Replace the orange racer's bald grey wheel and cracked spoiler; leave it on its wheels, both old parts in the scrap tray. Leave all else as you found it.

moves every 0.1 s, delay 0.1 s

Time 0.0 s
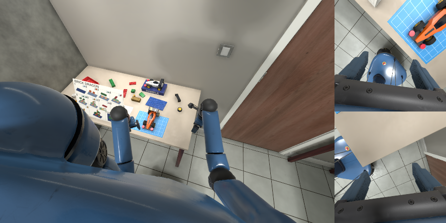C557 R549688347495600508553496585094e555644263 L445688338499599512595497530094e459654256

hold
B501504501
B503514505
B507527510
B510539514
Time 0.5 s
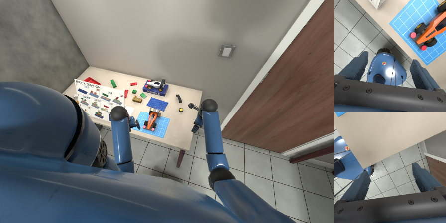C557 R548688347495600508553496585094e554644264 L444687339498599512595498530094e458654257

B512549516
B513555518
B513557519
B512554519
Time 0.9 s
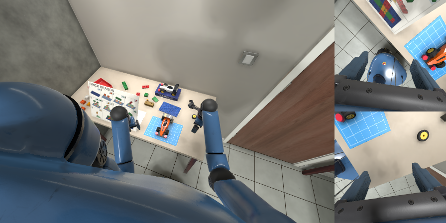C557 R549688346495600507553496585094e555643262 L445688337499599511595497530094e460654255

B511548517
B510540514
B507529511
B504517507
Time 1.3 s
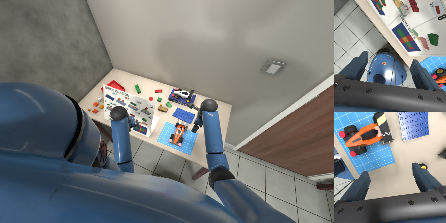C557 R549688346496600507553496585094e556643263 L446688337499599511595497530094e461654255

hold
hold
hold
hold
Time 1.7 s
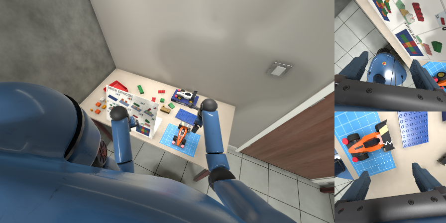C557 R549688347495600508553496585094e554644264 L445688338499599512595497530094e459654256

hold
hold
hold
hold
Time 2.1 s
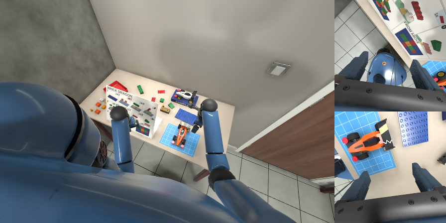C557 R549688346495600508553496585094e555644263 L445688338499599512595497530094e460654256

hold
hold
R500502500501500502460 L510500500501499499460
R499504501502500503500 L521501501501498497500
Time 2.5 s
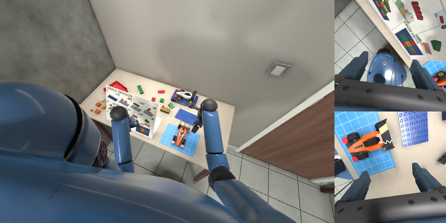C557 R548688347495600508553496585094e554644264 L445688338499599512595497531094e459654256

R500508502502500506500 L536500501502497495500
R500511502503500508500 L549499502503496494500
R501511501504500509500 L555496503504495495500
R502510501505499510500 L555493505504494498500
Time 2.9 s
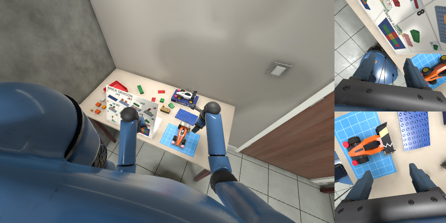C557 R549693347483598513553498585068e557645261 L466687339505598516593489536054e457653253

R501510501504498510500 L553492510503493502500
R501511500504498509500 L550492515503493504500
R501510501504498509500 L548492520501493505500
R501510501504498510500 L547495524499492506500
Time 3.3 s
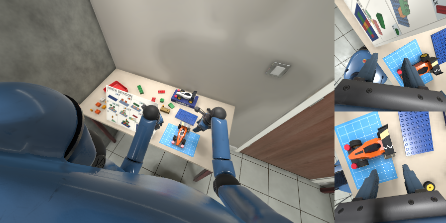C557 R549697348471594517551500586054e559646258 L486685344499598521589492544054e456654261

R501511501504498510500 L545501528497491505500
R500512501504497509500 L542507529494490502500
R500512501505497508500 L539515529492488498500
R499513502505497508500 L536523528490486493500
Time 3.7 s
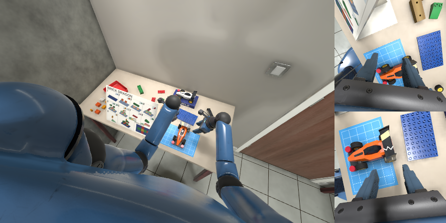C557 R549702348455587522547502588054e562647256 L507688358491599511580501560054e471650286

R497514502505497508500 L530531522488482487500
R496514504505497508500 L523535516487479483500
R497514503504497507500 L515535506487478482500
R497512503504498506500 L508532497489478482500
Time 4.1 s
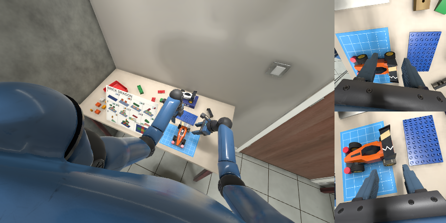C557 R548708349445580525543501590054e564646257 L518700365509599493562500578054e475646297

R498508502503499504500 L503525494492481485500
R498504500502499502500 L500516494494487489500
R499502500 L500508496497494494500
L500502498499498498500
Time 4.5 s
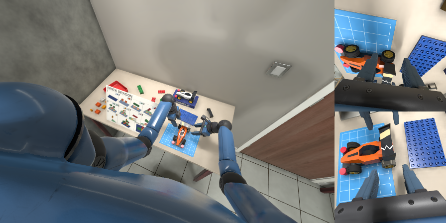C557 R547712350440575527541500591054e565645260 L520710363530594486541500591054e472647298

L500500500
hold
hold
R497502500 L500502499
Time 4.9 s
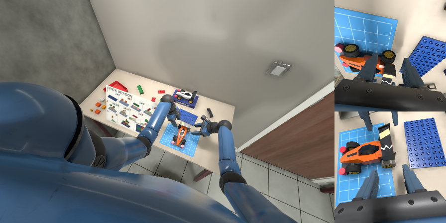C557 R547712350440576527541500591054e565645260 L520710363531594486541500591054e471647297

R495504500500500501500 L502506498
R493507501500499501500 L504511496
R491510503 L505514496
R492510503 L504514497
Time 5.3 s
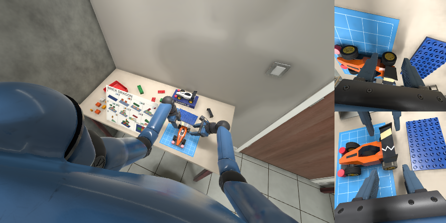C557 R545715351439575527540500592054e565644261 L521714362531594486541500591054e471647297

R494509502 L503512498
R495508502 L503510498
R496507502 L503509498
R497505501 L502507499
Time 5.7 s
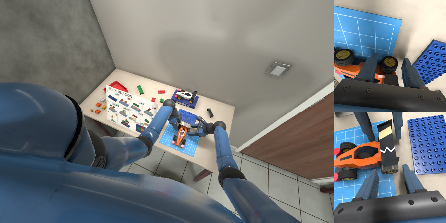C557 R542719352439575526540500592054e564643264 L522719361531594486541500591054e472647297

R498503500 L501504500
hold
hold
R500500500499500500460 L499499500501500500460
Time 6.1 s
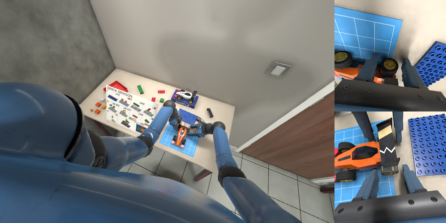C557 R541720352439575527540500592054e564642265 L523721361531594486541500591054e473646298

R500500500499500500460 L499500500500500500460
R500499500500500500460 L500500500500500500460
hold
R500500500500500500460 L500499499500500500460
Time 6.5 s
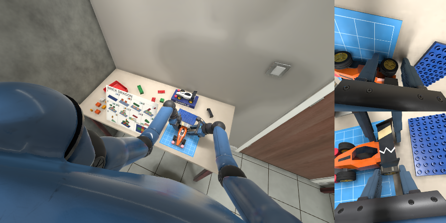C557 R541720352439575526540501592037e564642265 L523721361531594486541500591037e473647298

L500499499500499500463
L500500500
hold
hold
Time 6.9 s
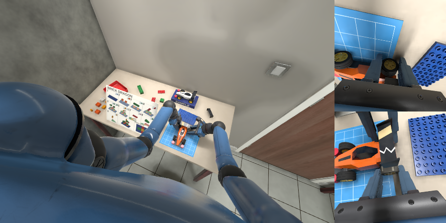C557 R541720352439575526540501592037e564642266 L523721361531594487540500592037e472647298

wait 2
R502499499
R504498498500500499500
R506498497
R507499497499500498500
R509499496499501498500 L497500501
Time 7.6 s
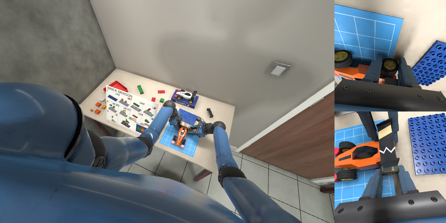C557 R542719352440576526540500592037e564642265 L524721360532594486540500592037e473647298

R510498495499501498500
R507498497500500498500
R506499498500500498500
R506499497499500499500
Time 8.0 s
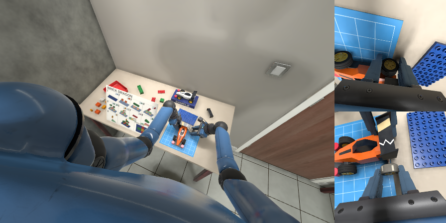C557 R546719350442578525541500591037e565644263 L523721361531594487540500592037e472647298

R506499497499500499500
R506499497499500498500
R506499497499500498500
R506498497499501498500
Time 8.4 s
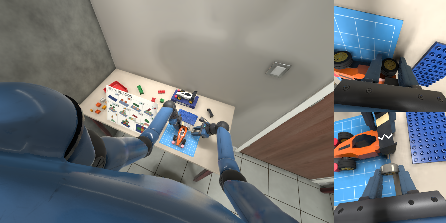C557 R549719349445580524541500591037e565644261 L523721361531594487540500592037e472647298

R506498497
R504499498500500499500
hold
hold
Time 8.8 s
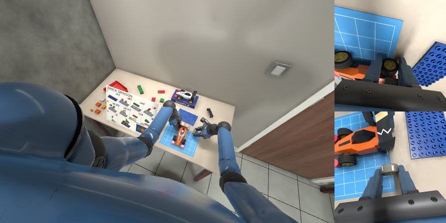C557 R551718348446581524542500591037e565645260 L523721361531594487540500592037e472647298

hold
hold
R499499500
hold
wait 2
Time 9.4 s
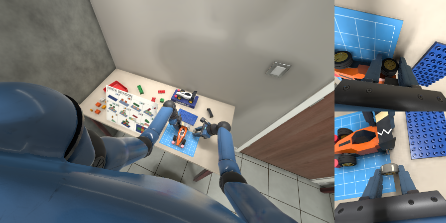C557 R551718348446581524541500591037e565645260 L523721361531594487540500592037e472647298

R500498500 L500499500500500500519
R501495500
R503492499
R504489497
R505485497
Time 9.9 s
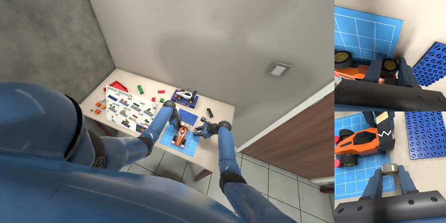C557 R551716348446581524541500591037e565645259 L523721360531594487540500592037e472647297

R506482498
R508480501501500500500
R509480505502500500500
R509480509503499499500 L499495500
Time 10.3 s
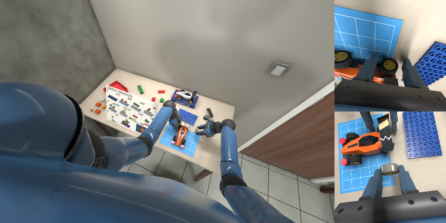C557 R554709348447581525542499591037e566646257 L523721361531594487540500592056e472647298

R509480512503499498500 L498489501
R509480513503499498500 L495481502
R509481515504499499500 L493473503
R509483517504499498500 L488472504
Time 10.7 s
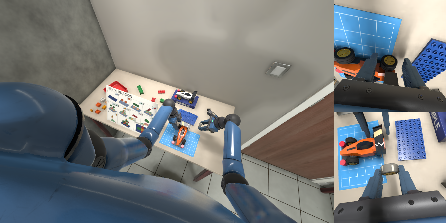C557 R558700352448581528540494591037e567645259 L522716361531594487540500592056e472647297

R509484519505500498500 L486474504499502500500
R509485519505500498500 L501475492498508497500
R509485520505499498500 L519475477498514494500
R509485520505499497500 L528477465497516492500
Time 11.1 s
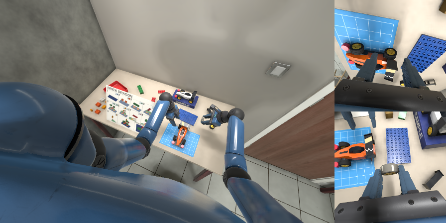C557 R562693360450580533539487591037e569642264 L519704361532593484545500589056e470648296

R508485519505499497500 L530478458497514491500
R506488515504500498500 L527481453497511490500
R504491510503500499500 L522483451497509490500
R502494505 L518484449497506490500
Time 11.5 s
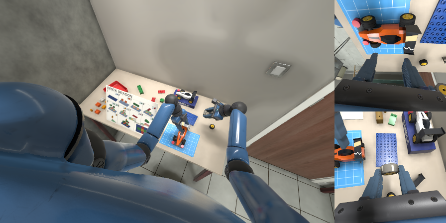C557 R565687369452579538537479590037e570638270 L531694343540588473562496578056e470650288

L515484447497504491500
R500500500 L512484447497503491500
L509484447497501490500
L507483447497500490500
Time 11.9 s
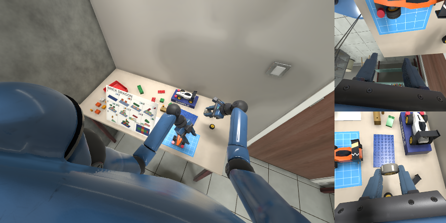C557 R566685370453579539537478590037e571638271 L538687320549581467567489573056e464653275

L505483449497501491500
L503486460498501492500
L501490473498500494500
L501495486
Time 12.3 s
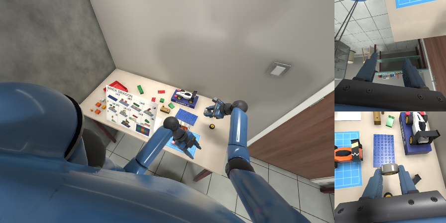C557 R566685370453579539537478590037e571638271 L540680299559572464566482573056e454654261

L501499496499500499500
hold
hold
hold
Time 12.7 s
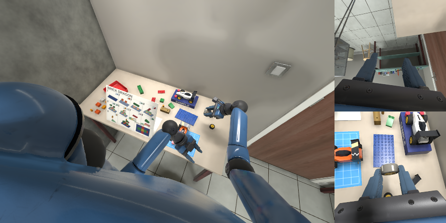C557 R566685370453579539537478590037e571638271 L540679295561570464565482574056e452654259

hold
B501502501
B502507503
B503513507
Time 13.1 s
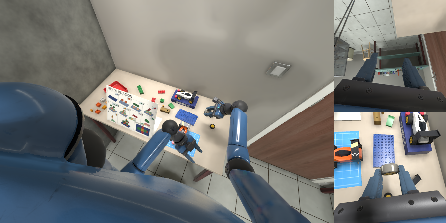C557 R566685370453579539537478590037e571638271 L540679296561570463565482574056e452654259

B505520510
B507528514
B509534517
B510540520
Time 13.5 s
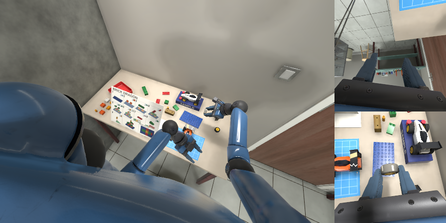C557 R566685371452579539537478590037e570638272 L540679296561571464565482574056e451654260

B511545522
L499499500 B512550525
B513554528
B514558530
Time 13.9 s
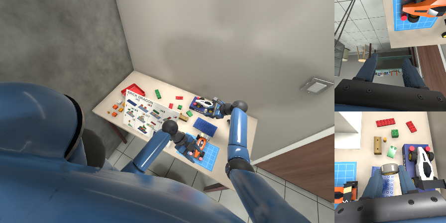C557 R566685370452579539537478590037e571638271 L540679296561570464565482574056e452654259

B514561531
B515565532
B515567533
B516568534
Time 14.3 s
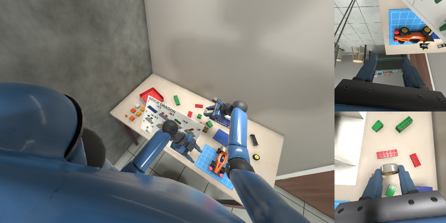C557 R566685370452579539537478590037e571638271 L540679296561570463565482574056e452654259

B516567535
R500499499 B516568535
B515567534
B515565533
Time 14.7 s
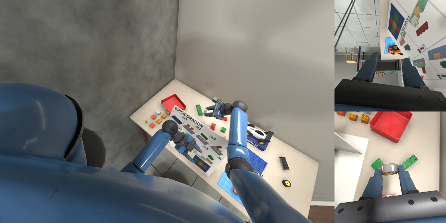C557 R566685370453579539537478590037e571638270 L540679295561570463565482574056e452654259

B515562532
B515560530
B514557528
B512552526
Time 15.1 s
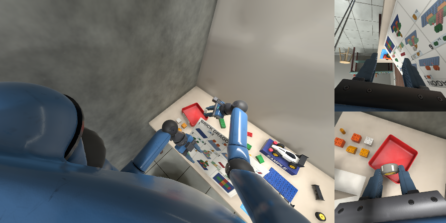C557 R567685370453579539537478590037e572638270 L541679295561570463565482574056e453654259

B511547524
B510542522
B509536519
B508530515
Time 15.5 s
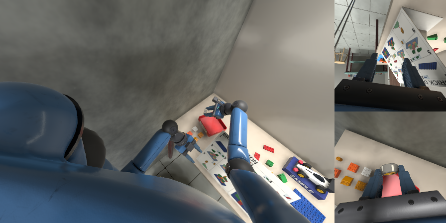C557 R567685370453579539537478590037e572638270 L541679295561570463565482574056e453654258

B507524512
B505517509
B502510505
hold
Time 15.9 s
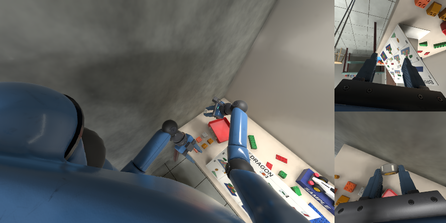C557 R567685370453579539537478590037e572638270 L541679295561570463565482574056e453654258

hold
hold
hold
hold
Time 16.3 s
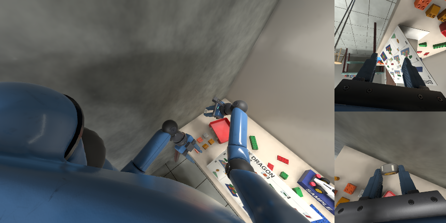C557 R566685371452579539537478590037e571638271 L540679296561570464565482574056e452654260

hold
hold
hold
hold
